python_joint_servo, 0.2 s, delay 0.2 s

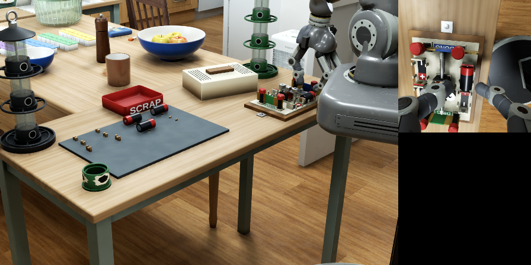R joints 35 17 -25 137 18 29 113, 269 -312 839, 8 -3 -100, -92 37 -9, 34, tips 0 -30 175, 30 125 157, 0 27 178, -30 123 159. Torso joints 701. Base. Camera -20 1280 1403, 34 -84 -42, -93 -37 1
arm.servo_j([0.615, 0.300, -0.432, 2.399, 0.309, 0.499, 1.978])
arm.gripper.move(0.034)
arm.move_thumb(0.000, -0.030, 0.175)
arm.move_index(0.030, 0.125, 0.157)
arm.move_middle(0.000, 0.027, 0.178)
arm.move_ring(-0.030, 0.123, 0.159)
torso.move(0.701)
base.move(0.000, 0.000, 0.000)

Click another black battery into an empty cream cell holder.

arm.servo_j([0.423, 0.230, -0.369, 2.384, 0.112, 0.595, 1.910])
arm.move_thumb(0.000, -0.030, 0.176)
arm.move_index(0.030, 0.124, 0.158)
arm.move_ring(-0.030, 0.123, 0.158)
